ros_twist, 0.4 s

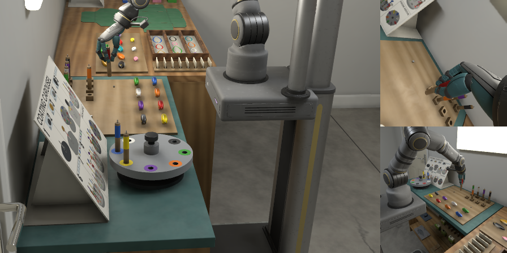R 502 -79 161, 0 -1 -100, 95 32 0, 5, tips 13 30 105, 20 45 106, 6 51 106. Base. Camera 529 1759 785, -15 -89 -43, -99 14 5

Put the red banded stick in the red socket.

twist: {linear: {x: -0.088, y: 0.217, z: 0.001}, angular: {x: 0.00, y: -0.01, z: 0.55}}
gripper: {position: 0.000}
thumb: {thumb_x: 0.000, thumb_y: 0.000, thumb_z: 0.000}
index: {index_x: 0.000, index_y: 0.000, index_z: 0.000}
middle: {middle_x: 0.000, middle_y: 0.000, middle_z: 0.000}
cmd_vel: {linear: {x: 0.000, y: 0.000}, angular: {z: 0.000}}
